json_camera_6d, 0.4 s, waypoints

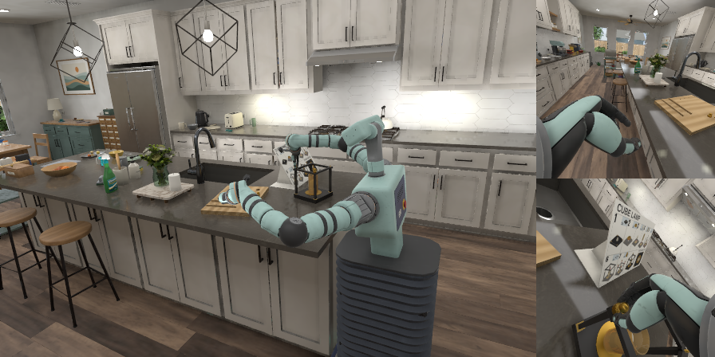R 164 -71 2065, 5 95 30, 27 -30 92, 12, tips 12 27 104, 20 53 105, 6 52 104. L -153 98 1451, 24 37 90, 96 3 -27, 13, tips 13 -21 104, 13 -58 106, 6 -37 62. Base. Camera 786, -6 -95 -31
{"right": {"position": [0.164, -0.071, 2.065], "rotation": [-0.962, -0.034, 0.270, 0.268, -0.301, 0.915], "gripper": 0.012, "thumb": [0.012, 0.027, 0.104], "index": [0.020, 0.053, 0.105], "middle": [0.006, 0.052, 0.104]}, "left": {"position": [-0.153, 0.098, 1.451], "rotation": [0.130, -0.929, 0.347, 0.961, 0.032, -0.274], "gripper": 0.013, "thumb": [0.013, -0.021, 0.104], "index": [0.013, -0.058, 0.106], "middle": [0.006, -0.037, 0.062]}, "base": [0.000, 0.000, 0.000]}

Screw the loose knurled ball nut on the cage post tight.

{"right": {"position": [0.163, -0.072, 2.065], "rotation": [-0.834, -0.134, 0.536, 0.550, -0.292, 0.783], "gripper": 0.015, "thumb": [0.012, 0.026, 0.104], "index": [0.020, 0.055, 0.105], "middle": [0.006, 0.053, 0.104]}, "left": {"position": [-0.154, 0.099, 1.451], "rotation": [0.130, -0.929, 0.346, 0.961, 0.032, -0.274], "gripper": 0.013, "thumb": [0.013, -0.021, 0.104], "index": [0.014, -0.057, 0.106], "middle": [0.006, -0.037, 0.062]}, "base": [0.000, 0.000, 0.000]}
